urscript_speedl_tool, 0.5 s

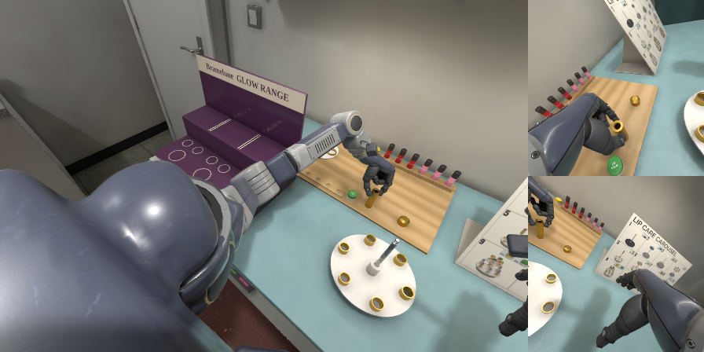R 418 411 111, 0 100 0, 77 0 63, 96, tips 15 -12 123, 21 106 124, 4 106 125, -13 107 122, -28 104 102. L 340 529 446, 2 94 -34, -100 0 -6, 10, tips 15 -29 124, 15 -65 126, 6 -43 74, -10 -40 66, -21 -39 60. Base. Head 51 46. Camera 605, 0 72 70, 100 0 0

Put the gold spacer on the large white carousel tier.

speedl(in_tool([0.000, 0.000, 0.000, 0.00, 0.00, 0.00]), a=5) # right
rq_move(0) # right
set_thumb([0.000, 0.000, 0.000]) # right
set_index([0.000, 0.000, 0.000]) # right
set_middle([0.000, 0.000, 0.000]) # right
set_ring([0.000, 0.000, 0.000]) # right
set_little([0.000, 0.000, 0.000]) # right
speedl(in_tool([0.000, 0.000, 0.000, 0.00, 0.00, 0.00]), a=5) # left
rq_move(255) # left
set_thumb([0.002, -0.021, -0.007]) # left
set_index([0.005, 0.022, -0.009]) # left
set_middle([0.000, 0.000, -0.005]) # left
set_ring([0.000, 0.000, -0.006]) # left
set_little([0.000, 0.000, -0.003]) # left
set_base([0.000, 0.000, 0.000])
set_head([0.00, 0.00])
